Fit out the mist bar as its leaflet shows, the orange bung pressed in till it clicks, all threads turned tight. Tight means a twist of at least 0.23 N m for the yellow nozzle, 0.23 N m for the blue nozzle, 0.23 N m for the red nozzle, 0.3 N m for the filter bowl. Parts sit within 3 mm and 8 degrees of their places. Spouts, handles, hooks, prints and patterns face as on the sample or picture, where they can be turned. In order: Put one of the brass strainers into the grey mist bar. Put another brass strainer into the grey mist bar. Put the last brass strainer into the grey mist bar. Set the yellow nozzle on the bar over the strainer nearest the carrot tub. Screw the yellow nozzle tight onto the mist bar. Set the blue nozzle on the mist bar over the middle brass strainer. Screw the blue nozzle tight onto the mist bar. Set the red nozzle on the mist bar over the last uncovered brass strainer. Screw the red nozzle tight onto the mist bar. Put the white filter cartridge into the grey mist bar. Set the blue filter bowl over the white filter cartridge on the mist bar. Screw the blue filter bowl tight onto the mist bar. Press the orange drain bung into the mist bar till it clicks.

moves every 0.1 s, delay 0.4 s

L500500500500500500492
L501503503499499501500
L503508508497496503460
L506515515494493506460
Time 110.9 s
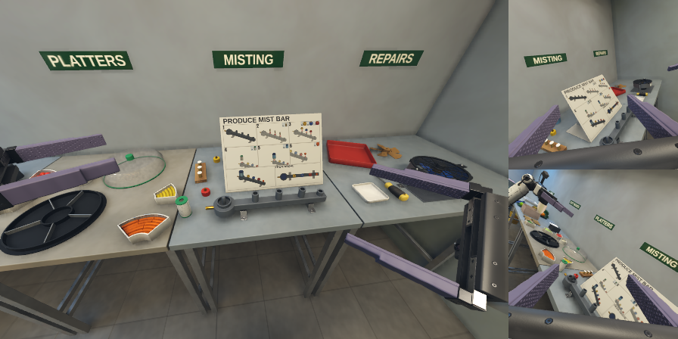C536 R546552300421507561553457573128e584611221 L431540323573507568568499427128e395601244 E515536

L508521522491491509460
L508525526488490510460
L508526527487489510462
L509527528487489510500
L509527527487488509497
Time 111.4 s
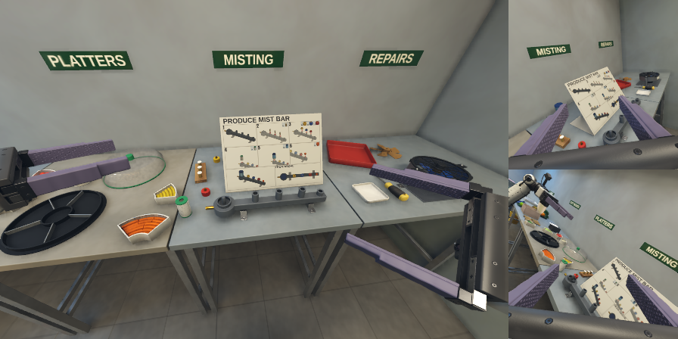C536 R546552300421507561553457573128e584611221 L433545328567516572573499432085e394600243 E515536

L510527525487487508500
L511526522486486507500
L511525519487485506500
L512524515489484505500
L511521511491485503500
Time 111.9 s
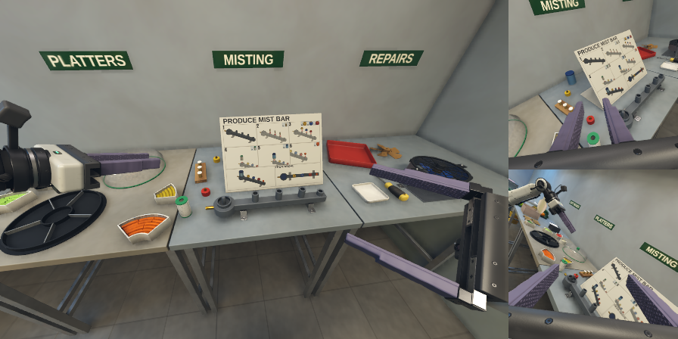C536 R546552300421507561553457573128e584611221 L438559342546545577586499449036e381587247 E515536

L507515506493488502500e489416518
L502511504495491501500e496410508
L503510503495492501500e508406508
L505511503495493501500e520422514
L508511503495494500500e525444517
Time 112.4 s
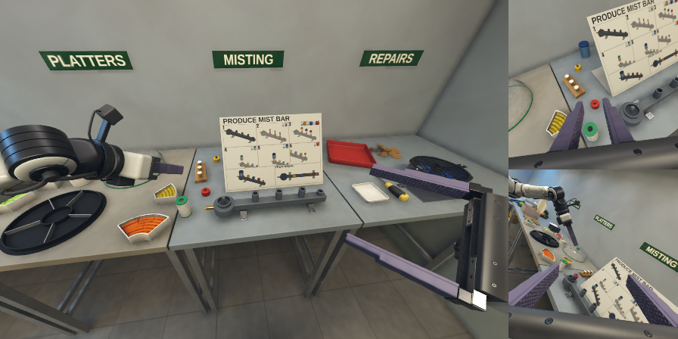C536 R546552300421507561553457573128e584611220 L444572351519565574597500476036e368546264 E515536

L507510504495493500500e522462518
L506510504495494500500e522475519
L504507502497496500500
L501502501499499500500
hold
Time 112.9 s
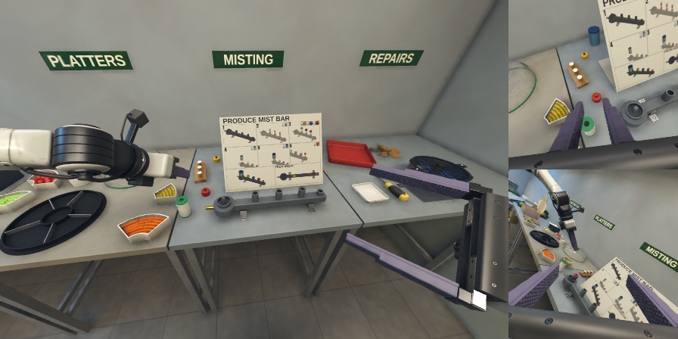C536 R546552300421507561553457573128e584611221 L446578352508571570599500488036e375512269 E515536

hold
B500500501
B497500510
B491500527
B485499544
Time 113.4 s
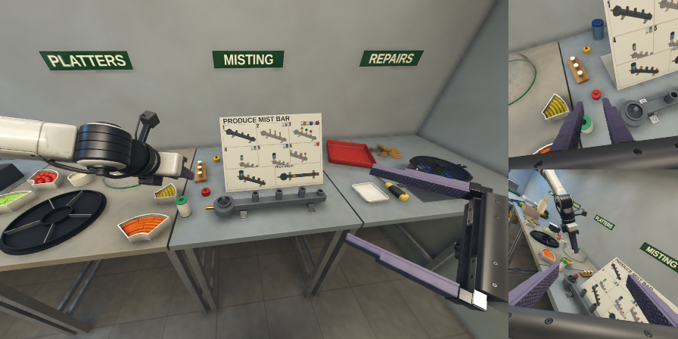C536 R546552300421507561553457573128e584611221 L448580353505573568600500492036e381505275 E515536

R498499499 L498499498 B481499556
B479499560
B481499557
B484499547
B490500532
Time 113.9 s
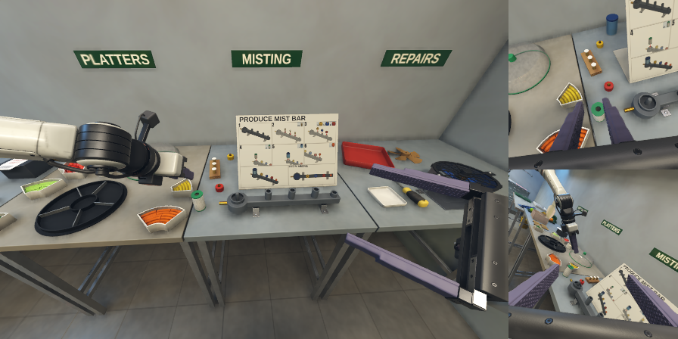C536 R546552300421507561553457573128e585611220 L448580353505573568600500492036e383505278 E515536

B497500515
L501501501 B509500509
R502501501 L502501502 B524500517
R501501502 L501501502 B539501530
L499502502 B549502538
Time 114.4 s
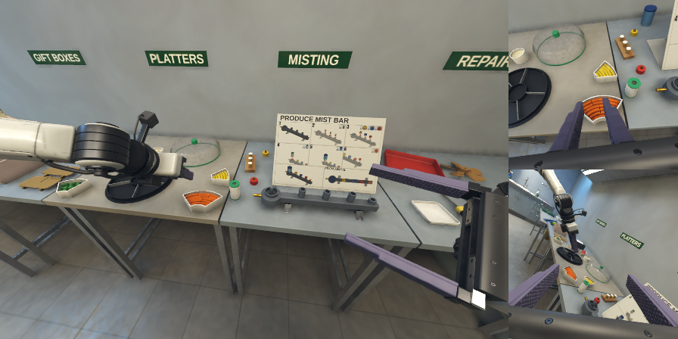C536 R546552300421507561553457573128e585611221 L448580353506573568600500492036e381506275 E515536

B553502541
B549502539
B538501531
B522500518
R500499497 L500498498 B509500504
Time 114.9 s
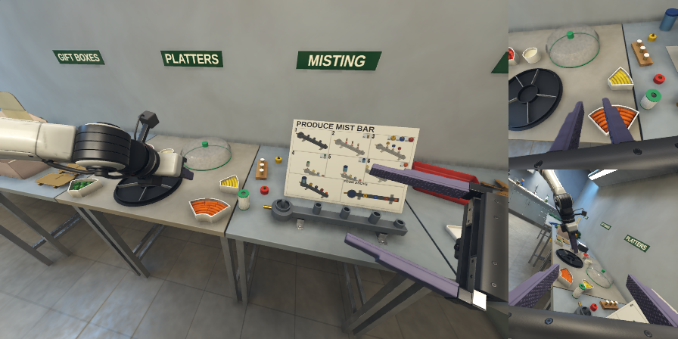C536 R546552300421507561553457573128e584611216 L448580353505573568600500492036e381506273 E515536

L501498498 B507500488
B515500472
B526499458
R502501502 L502502503 B535499446
B541498437
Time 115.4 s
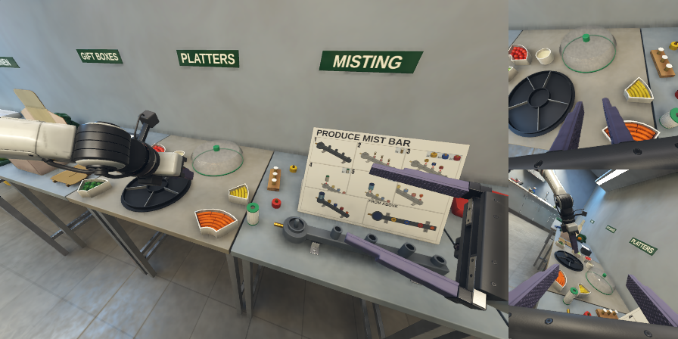C536 R546552300421507561553457573128e584610221 L448580353505573568600500492036e381506274 E515536

B545497431
B546497430
B544497432
R500500500 L501499500 B539498439
B533498448
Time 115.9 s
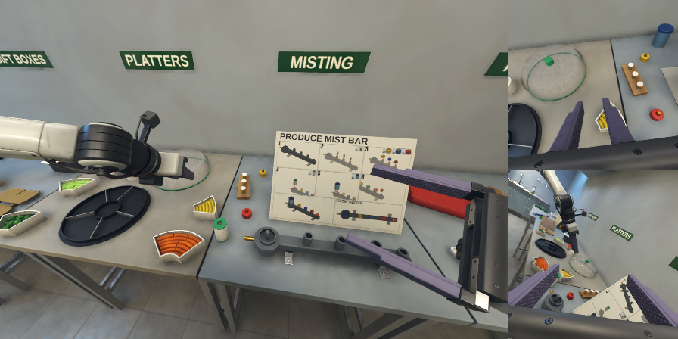C536 R547552300421507561553457573128e584611221 L448580353505573568600500492036e380505270 E515536

L499499499 B525499461
B515499476
B506500491
R498499499 L498499497
hold
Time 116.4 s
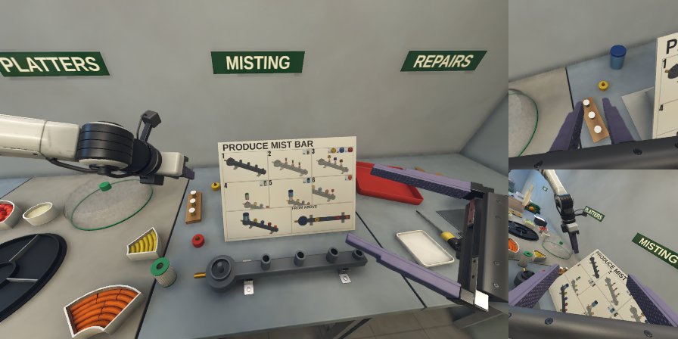C536 R547552300421507561553458573128e584610220 L448580353505574568600500492036e382505275 E515536

hold
hold
hold
hold
L498504499
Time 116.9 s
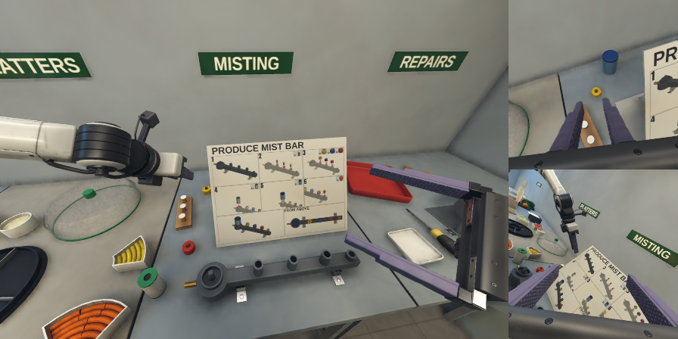C536 R546552300421507561553457573128e585610221 L448580353505573568600500492036e381506275 E515536

L495510497499499500500
L491520493499498501500
L488528490500496502500
L485535488499493501500
L485538487498489500500
L489534488497484499500
